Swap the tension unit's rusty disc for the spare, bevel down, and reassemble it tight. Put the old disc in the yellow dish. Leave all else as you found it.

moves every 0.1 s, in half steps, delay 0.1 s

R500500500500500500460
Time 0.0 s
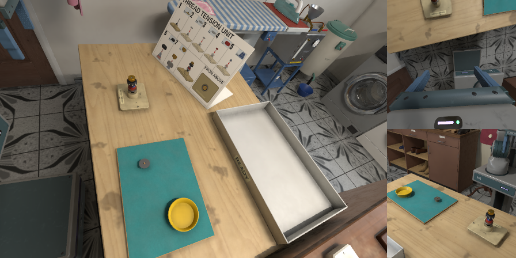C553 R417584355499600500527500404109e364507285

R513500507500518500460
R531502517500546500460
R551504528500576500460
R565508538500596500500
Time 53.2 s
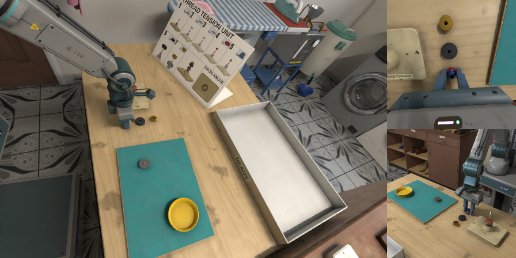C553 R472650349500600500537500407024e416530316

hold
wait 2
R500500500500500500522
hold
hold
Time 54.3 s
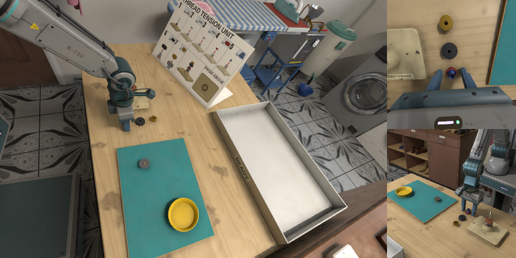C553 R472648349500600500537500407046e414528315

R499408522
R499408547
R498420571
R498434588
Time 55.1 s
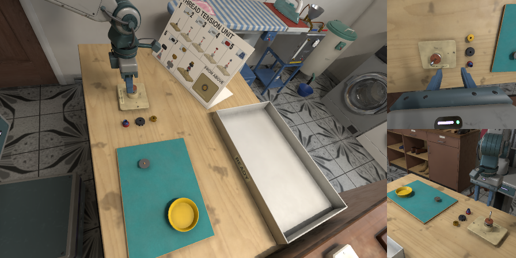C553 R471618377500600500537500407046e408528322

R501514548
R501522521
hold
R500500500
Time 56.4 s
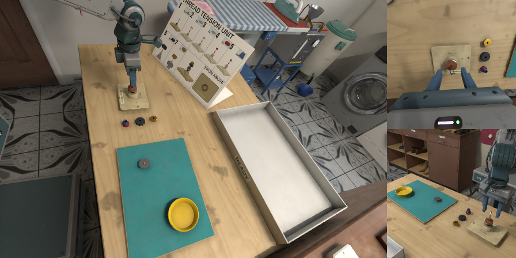C553 R471629383500600500537500407046e412534328

R500542500
R500524500
hold
R500500500
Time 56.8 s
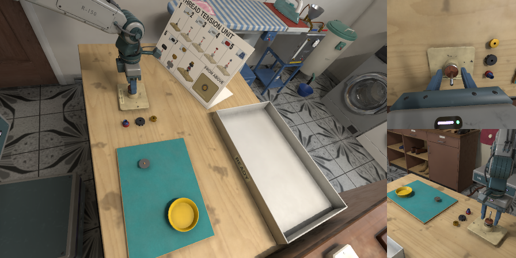C553 R471636383500600500537500407046e414536329

hold
hold
R500500498500498500482
hold
R500500500500500500500
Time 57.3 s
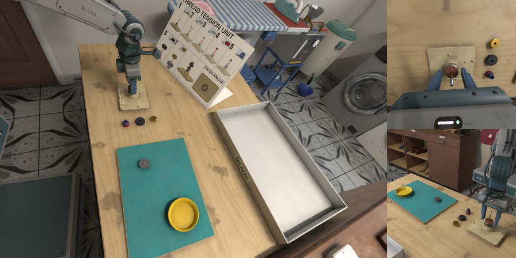C553 R471636383500600500538500408033e414536329

hold
R500486500
R500460498
R500434498
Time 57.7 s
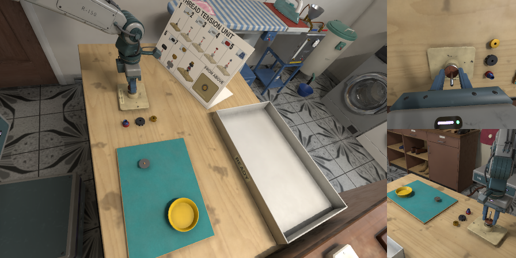C553 R472633383500600500538500407033e413535328

R498422500
R505430487
R519442463
R536462432
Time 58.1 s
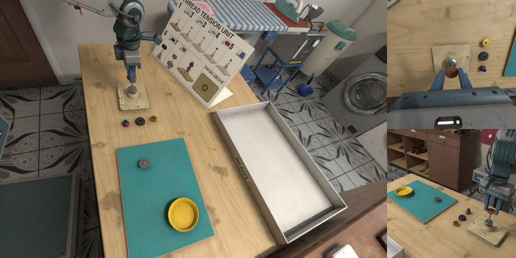C553 R472621381500600500538500407033e410531324

R547482410
R552500399
R555504394
R555504394
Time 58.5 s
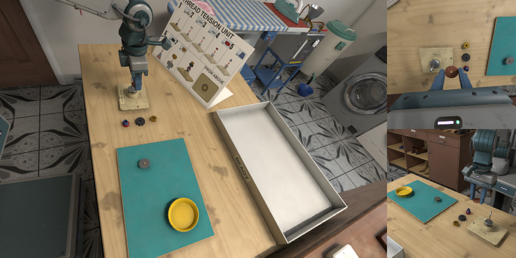C553 R482617364500600500538500407033e413528315

R555504394
R555504396498500500500
R555504396
R555502396
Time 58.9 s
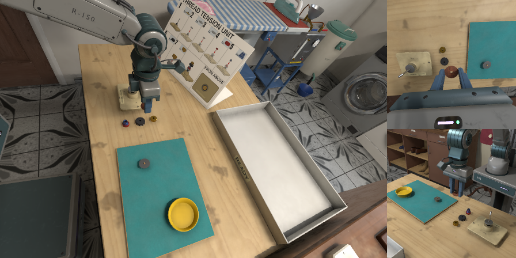C553 R494618340500600500538500408033e418528307

R555502394
R555504394
R555504394
R555504396
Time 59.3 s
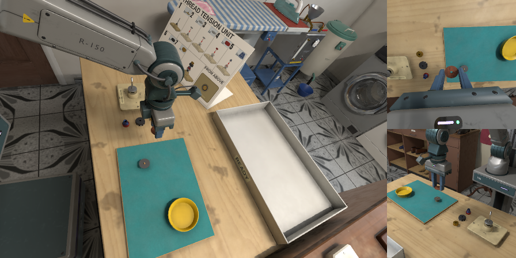C553 R504619321500600500538500407033e424531299

R555504396
R557504396
R555502394
R555504396
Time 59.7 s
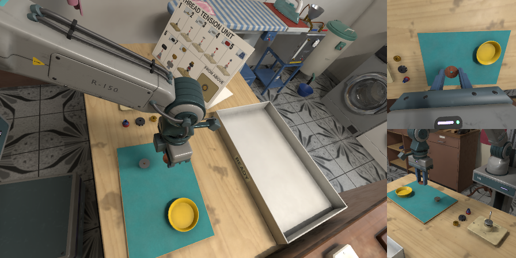C553 R515620300500600500538500408033e431536291

R555510396
R550528407
R542554423
R528568449
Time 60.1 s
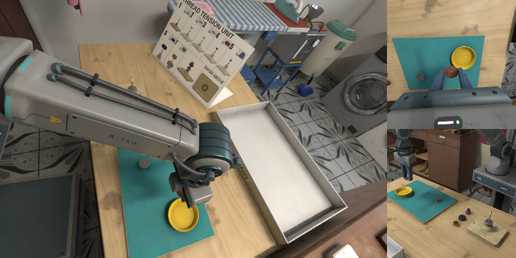C553 R526624280500600500538500407033e440546282

R515564473
R504544491
R500520498
hold
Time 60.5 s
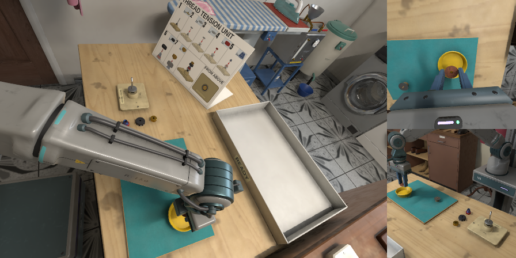C553 R528635275500600500538500407033e443551281

R500500500
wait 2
R500520498
R501538494
R501548494
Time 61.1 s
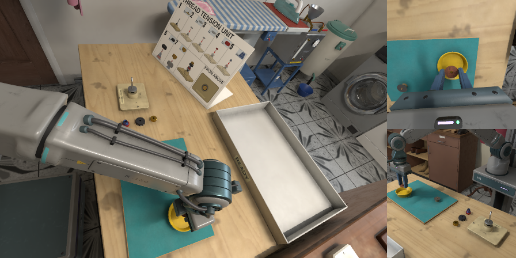C553 R528637275500600500538500407033e444552280

R501542496
R500534500
R500528500
R500516500
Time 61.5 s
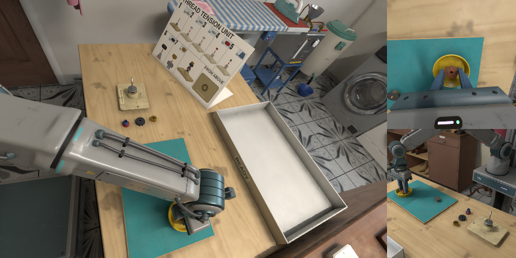C553 R529646274500600500538500407033e446555280

hold
hold
R500502500
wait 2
R500504500500500500510
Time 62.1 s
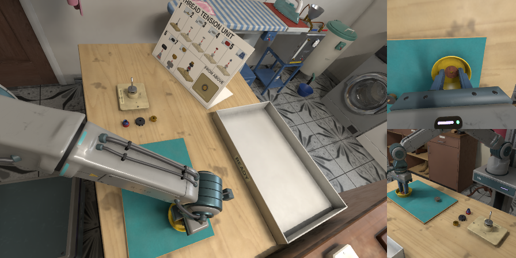C553 R529647274500600500538500407033e446555280

R500502500500500500509
hold
hold
R500488498
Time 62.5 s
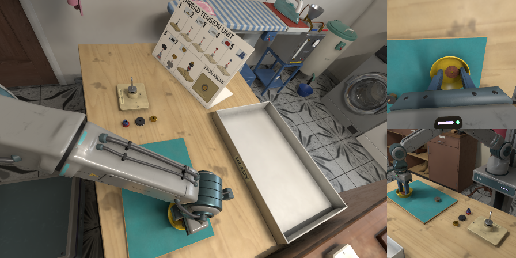C553 R528647274500600500538500407042e446555280

R500464498
R492438508
R478426526
R456440549
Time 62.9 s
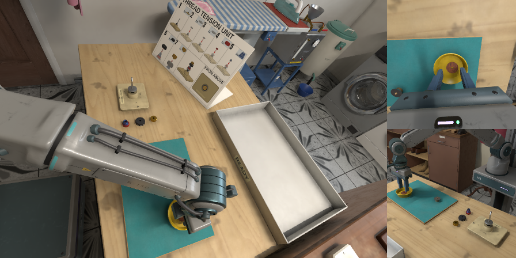C553 R527637276500600500538500407042e443549281

R439468568
R429488578
R425494583
R425494583
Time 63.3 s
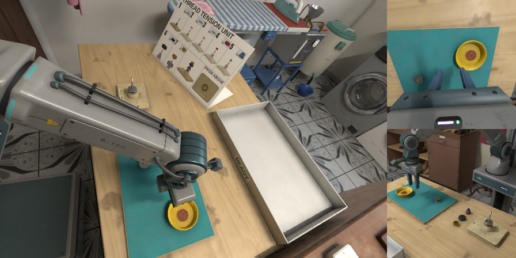C553 R512632293501600500538500407042e432537288

R425494583
R428500580
R434508573
R450522556
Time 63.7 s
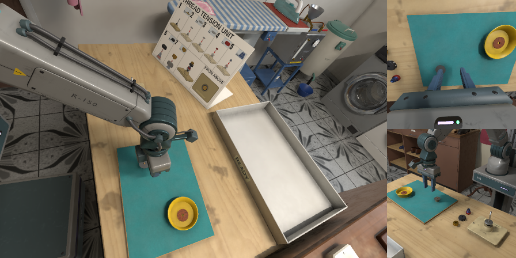C553 R499632307500600500538500407042e423529295

R472536533
R489536512
hold
hold
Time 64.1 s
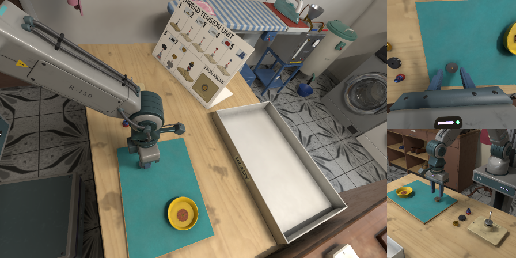C553 R495638311500600500538500407042e423529297

hold
hold
hold
R500516498500500500504
R498532498
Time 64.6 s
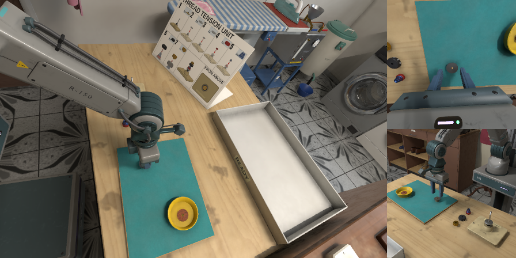C553 R496639311500600500538500407044e423530297

R499540496
R498532498
R500518498
hold
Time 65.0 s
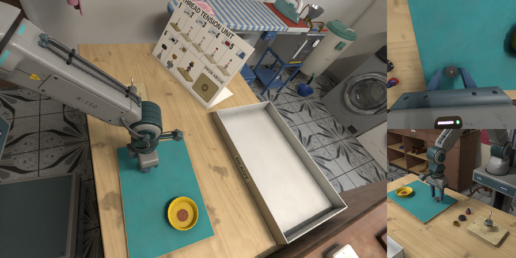C553 R495645310500600500538500407046e426532297

hold
R500500500
hold
R500500500500500500482
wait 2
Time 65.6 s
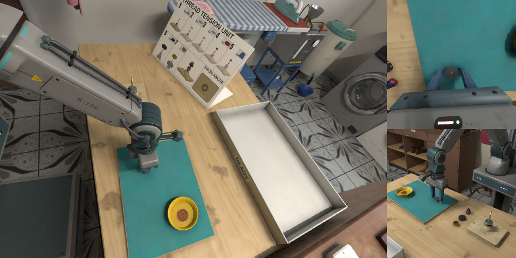C553 R495645310500600500538500407033e426532297

hold
R500484500
R500456500
R496426509
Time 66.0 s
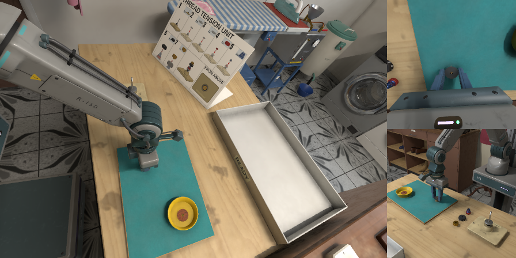C553 R495642310500600500538500407033e424531297

R490408526
R482414553
R473434580
R469456600
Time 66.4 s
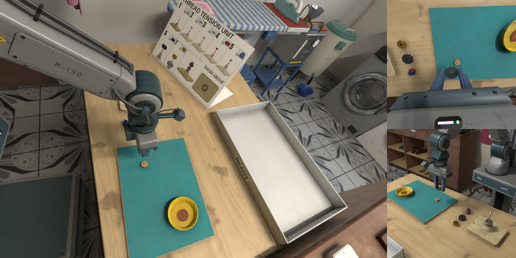C553 R492626320500600500538500407033e416525299

R465472609
R464482611
R464484613
R464484613502500500500
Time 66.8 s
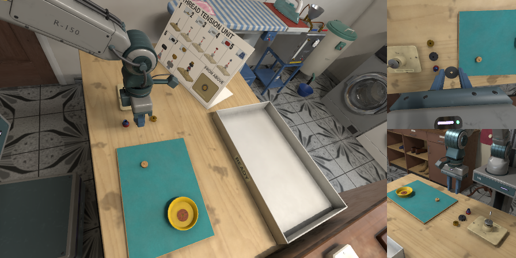C553 R485621342500600499538499407033e412524307

R462484612
R464484611
R464484611
R465486609
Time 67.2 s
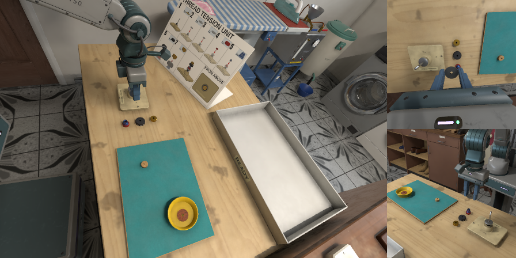C553 R477617367500600500538500407033e410527316

R466490605
R472504586
R483522556
R492528527
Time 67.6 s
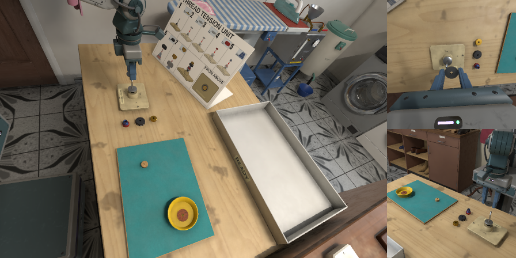C553 R472618382500600500538500407033e410531324

R498518510
hold
hold
hold
hold
